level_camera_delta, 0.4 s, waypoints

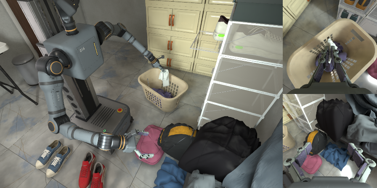R -6 753 405, 85 50 17, 17 5 -98, 106. L 152 948 1284, 61 79 2, 4 0 -100, 5. Camera 1348, -5 70 71, 100 7 0

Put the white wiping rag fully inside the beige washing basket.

R501545500500500500500 L500545500500500500495
